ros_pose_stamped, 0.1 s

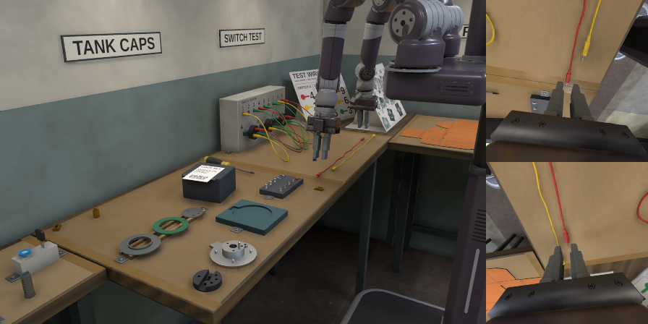R 321 -368 68, 0 -18 -98, 100 0 0, 18. L 322 103 70, -1 18 -98, -100 1 1, 18. Base. Camera -126 1264 468, 51 -80 -32, -85 -53 -2
right_pose: {position: {x: 0.3213, y: -0.3681, z: 0.0682}, orientation: {x: 0.704, y: 0.704, z: -0.065, w: 0.065}}
right_gripper: {position: 0.0175}
left_pose: {position: {x: 0.3224, y: 0.1027, z: 0.0697}, orientation: {x: -0.700, y: 0.708, z: 0.065, w: 0.060}}
left_gripper: {position: 0.0175}
base: {forward: 0.0000, left: 0.0000, turn_left: 0.000}

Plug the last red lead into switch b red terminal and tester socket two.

right_pose: {position: {x: 0.3217, y: -0.3675, z: 0.0612}, orientation: {x: 0.704, y: 0.704, z: -0.065, w: 0.065}}
left_pose: {position: {x: 0.3224, y: 0.1024, z: 0.0631}, orientation: {x: -0.700, y: 0.708, z: 0.066, w: 0.060}}
